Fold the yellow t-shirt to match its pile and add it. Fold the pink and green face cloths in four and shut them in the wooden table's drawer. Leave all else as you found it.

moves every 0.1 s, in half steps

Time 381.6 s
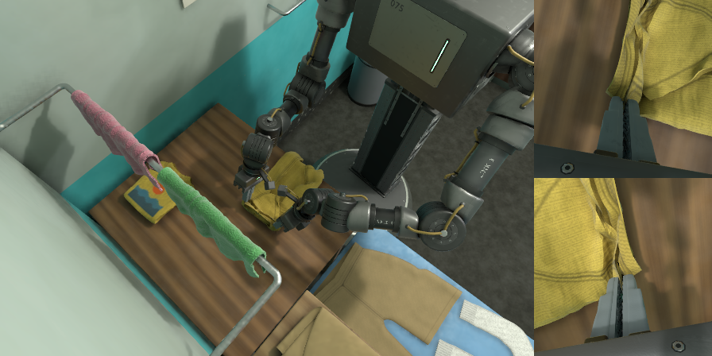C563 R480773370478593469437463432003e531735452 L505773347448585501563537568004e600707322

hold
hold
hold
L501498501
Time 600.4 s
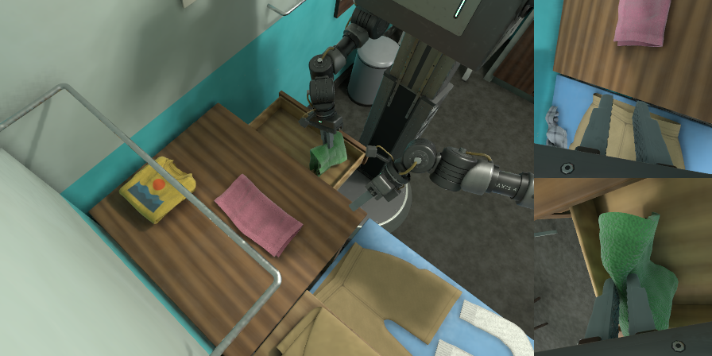C563 R552772419518592464431538562010e583704497 L557730344439574471552564556022e660680326

hold
hold
hold
hold
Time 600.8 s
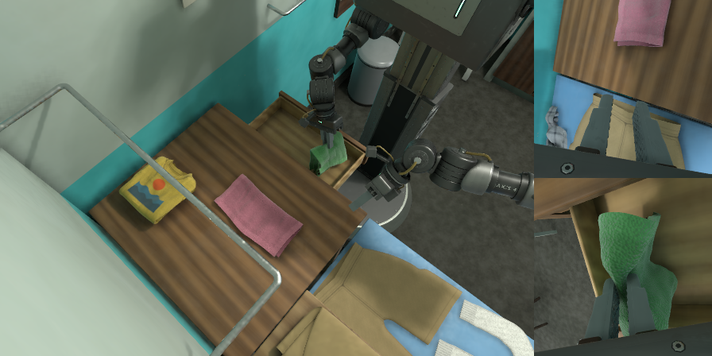C563 R551772419518592464431538562010e583704497 L557730344439574471552564556022e660680326

hold
hold
hold
R496510504499502499500
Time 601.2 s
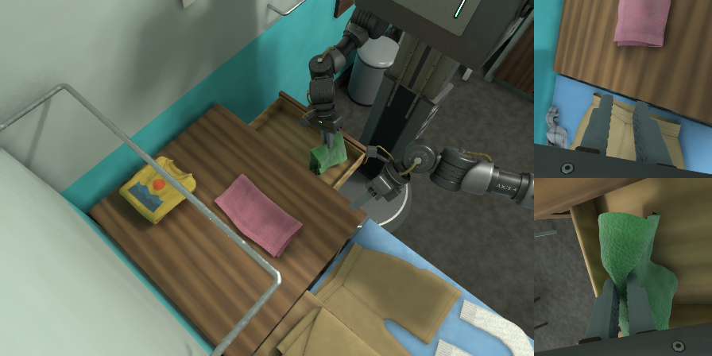C563 R551773419518592464431538562010e583704497 L557730344439574471552564556022e660680326

R491520508
R487524512497500497500
R485520513497500497500
R484518515499500496500
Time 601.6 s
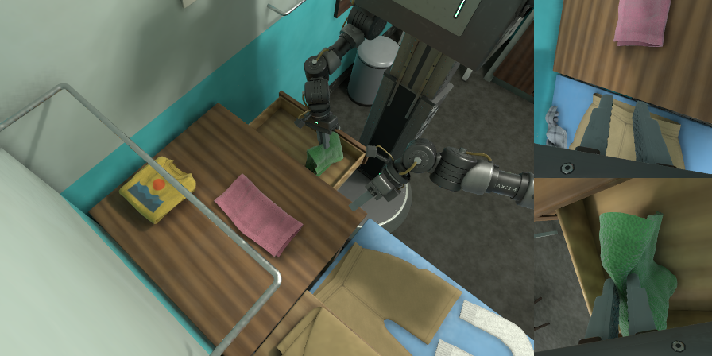C563 R549777422519591463433540562010e581704497 L557730344439574471552564556022e660680326

R482516516
R481514517497500497500
R478512520
R475510523
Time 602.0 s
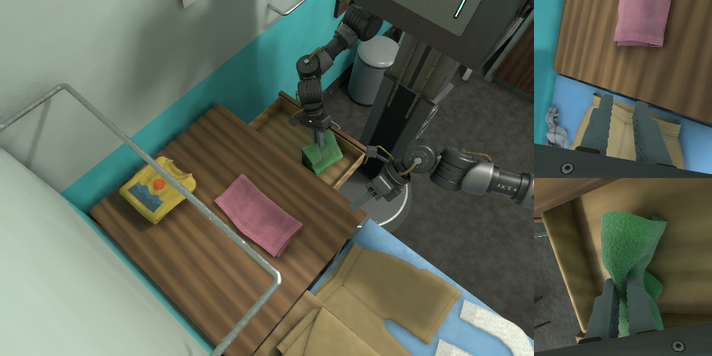C563 R544780426521590462433541562010e577705497 L557730344439574471552564556022e660680326

R472510525499500499500
R470508527497500497500
R470508527497500497500
R470510530
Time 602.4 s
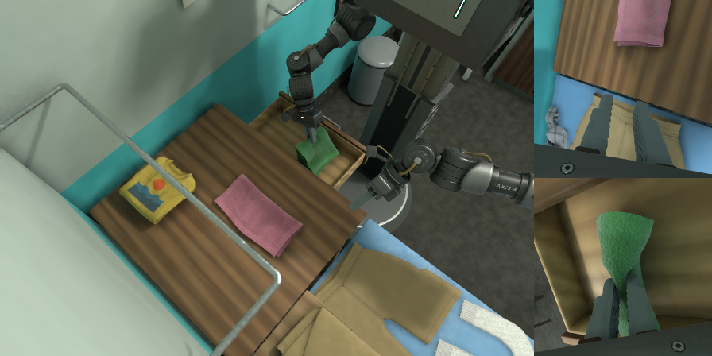C563 R538782432522589461434543561010e572706499 L557730344439574471552564556022e660680326

R469512528499500499500
R469514528
R470516527
R470520530
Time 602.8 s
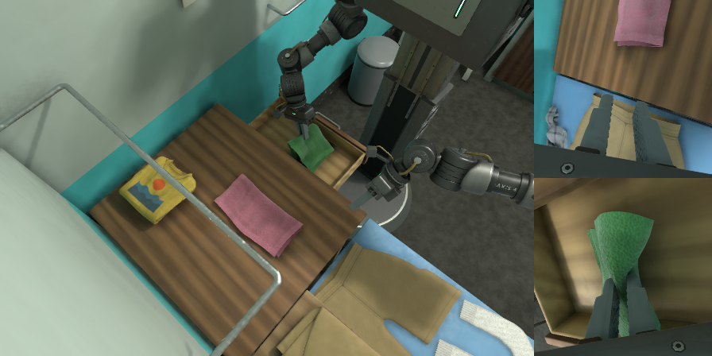C563 R532785438523589461434544561010e565707502 L557730344439574471552564556022e660680326

R469524528
R467526529
R469524528
R469522528
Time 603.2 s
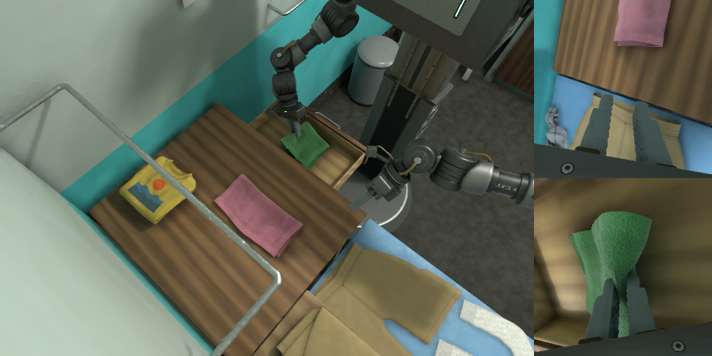C563 R525791444523589461434544561010e559707504 L557730344439574471552564556022e660680326

R473520527
R475518526
R475516523501500501500
R475514523
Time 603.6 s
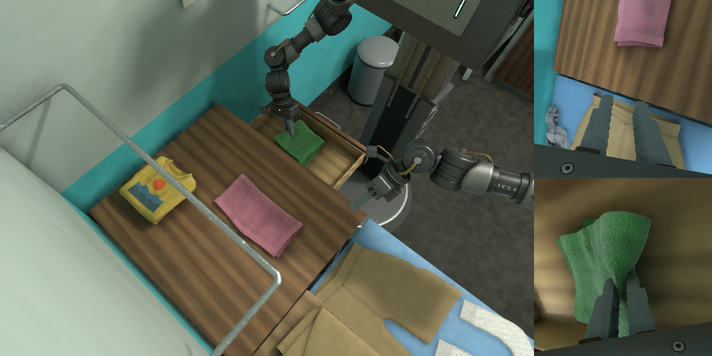C563 R519795449522589461434543561010e553707506 L557730344439574471552564556022e660680326

R478514520501500501500e487500501
R478514520
R481512520501500501500
R479510519503502503500
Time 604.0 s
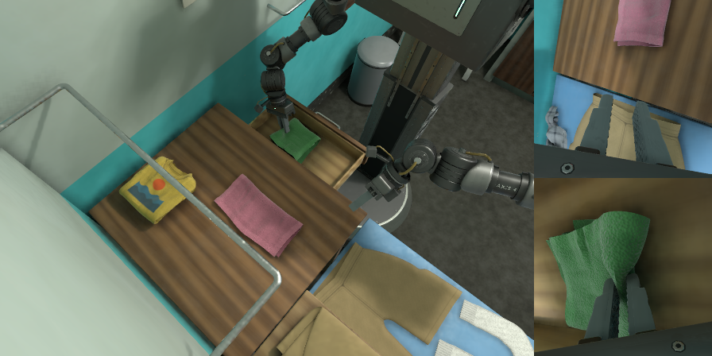C563 R515797453521590462433542562010e550707507 L557730344439574471552564556022e660680326

R482508516
R490504509501500501500
hold
R500500500
hold
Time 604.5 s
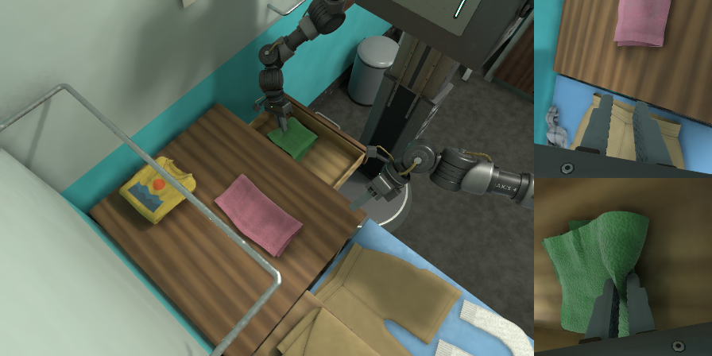C563 R513798455520591463433540562010e548707508 L557730344439574471552564556022e660680326

hold
R497506503
R493510504
R491510505501500501500
R493510507
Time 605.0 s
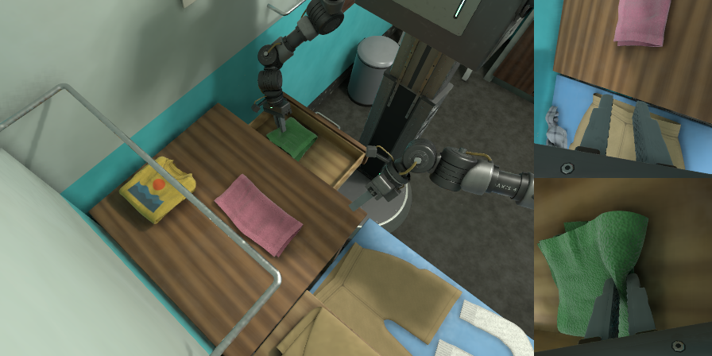C563 R512800456520591463433540562010e547707508 L557730344439574471552564556022e660680326

R493508507
R491506508501498501500
R490506509
R490504509503500503500
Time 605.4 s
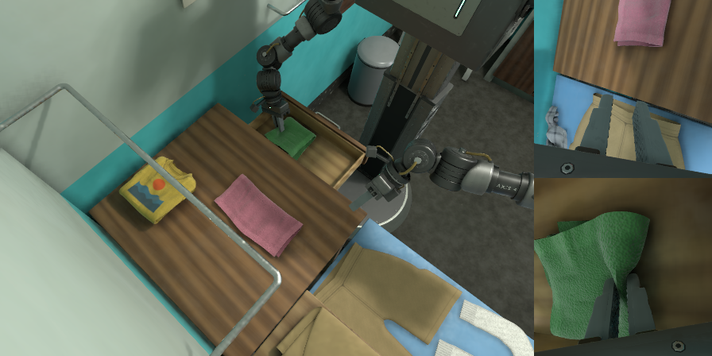C563 R510801457519591464432539562010e545706508 L557730344439574471552564556022e660680326

R487502509
R487502512503500503500
R485502513
R487502512501500501500
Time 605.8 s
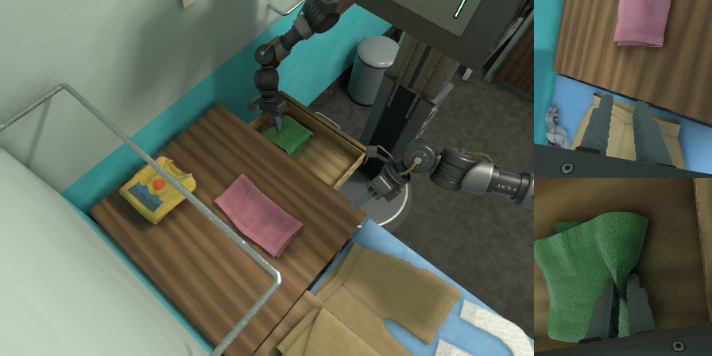C563 R507802460518592465432537563010e544706509 L557730344439574471552564556022e660680326

R493502507501500501500
R497500503
hold
hold
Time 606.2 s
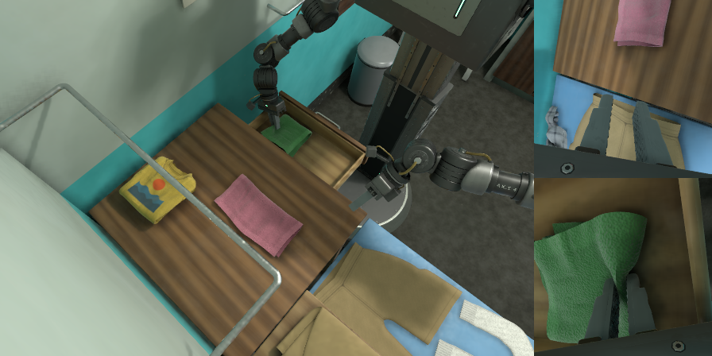C563 R506802461517592466431536563010e543706509 L557730344439574471552564556022e660680326

hold
R500500500501500501518
hold
hold
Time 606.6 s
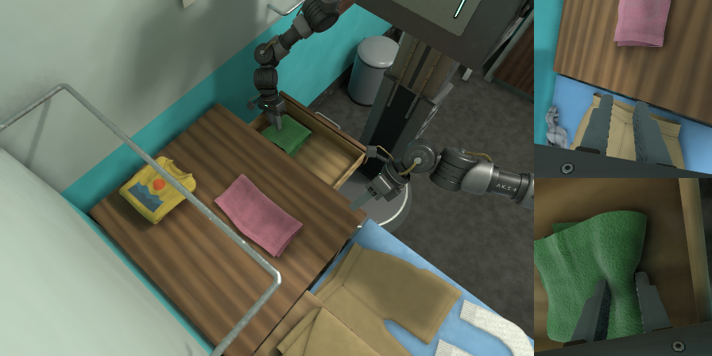C563 R506802461517593466431536563028e543706509 L557730344439574471552564556022e660680326

R500498500
R499496501
R499494501
R497492503
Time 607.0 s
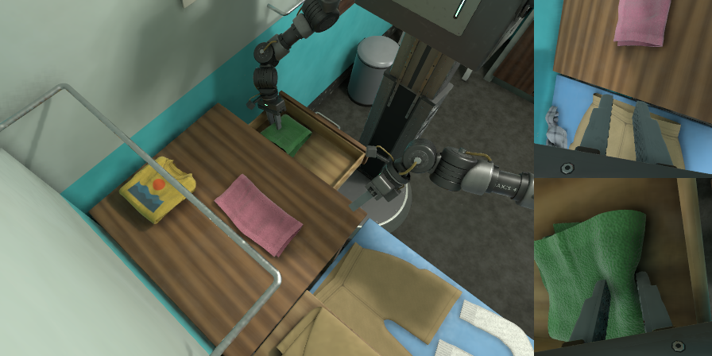C563 R506801461517593466431535563028e544706509 L557730344439574471552564556022e660680326

R497488505501500501500
R494482508
R494476508
R493472507
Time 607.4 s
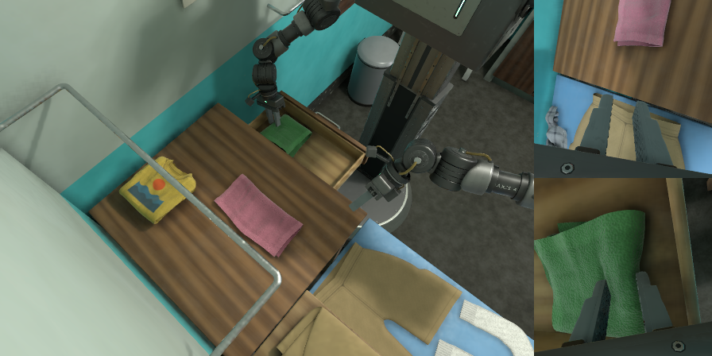C563 R505797462516593467431535563028e544705511 L557730344439574471552564556022e660680326

R494468503501500501500
R499460499504500504500
R504454496505500506500
R512450492505500506500
